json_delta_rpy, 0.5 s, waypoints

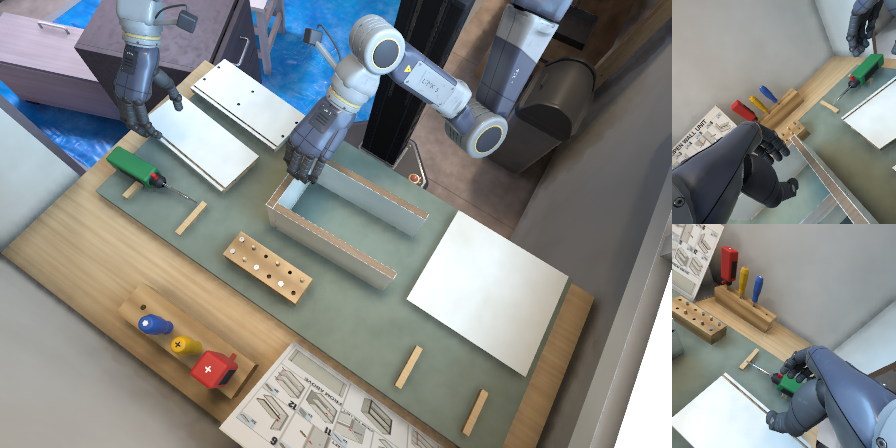R 562 -251 190, 0 20 -98, 100 10 2, 57, tips 15 11 124, 21 82 126, 4 83 125, -13 83 122, -28 86 109. L 487 31 210, 8 -1 -100, -98 17 -8, 34, tips 15 -22 124, 21 -71 125, 4 -71 125, -12 -71 121, -27 -73 109. Base. Camera 786 238 840, -33 -14 -93, -55 83 7

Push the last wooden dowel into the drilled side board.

{"right": {"position": {"x": -4.5, "y": -3.2, "z": 1.8}, "rotation": {"roll": 0.3, "pitch": -0.3, "yaw": 0.0}, "thumb": {"thumb_x": 0.1, "thumb_y": -0.8, "thumb_z": 0.0}, "index": {"index_x": 0.0, "index_y": 0.2, "index_z": 0.0}, "middle": {"middle_x": 0.0, "middle_y": 0.1, "middle_z": 0.0}, "ring": {"ring_x": 0.0, "ring_y": 0.2, "ring_z": 0.0}, "little": {"little_x": 0.1, "little_y": -0.4, "little_z": -0.2}}, "left": {"position": {"x": -4.9, "y": -3.9, "z": 2.4}, "rotation": {"roll": -0.1, "pitch": -0.3, "yaw": -0.2}, "thumb": {"thumb_x": 0.1, "thumb_y": -0.1, "thumb_z": 0.0}, "index": {"index_x": -0.1, "index_y": -0.8, "index_z": -0.1}, "middle": {"middle_x": 0.2, "middle_y": 0.4, "middle_z": 0.0}, "ring": {"ring_x": 0.0, "ring_y": 0.1, "ring_z": 0.0}, "little": {"little_x": -0.1, "little_y": -0.1, "little_z": 0.0}}, "base": {"forward": -0.3, "left": -1.4, "turn_left": -0.1}}
